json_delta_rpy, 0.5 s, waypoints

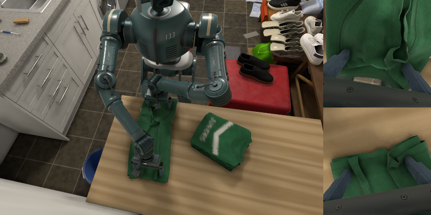R 621 28 838, 30 0 -95, 1 -100 0, 109. L 268 9 837, 1 -1 -100, 2 -100 1, 108. Base. Camera 759 190 1738, -46 -16 -87, -19 98 -8

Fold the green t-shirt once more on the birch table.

{"right": {"position": {"x": -0.4, "y": 1.1, "z": -4.1}, "rotation": {"roll": 0.2, "pitch": 0.2, "yaw": 0.0}}, "left": {"position": {"x": -12.5, "y": -1.5, "z": -1.1}, "rotation": {"roll": -0.1, "pitch": 0.2, "yaw": 0.1}}, "base": {"forward": -0.1, "left": 0.0, "turn_left": 0.0}}
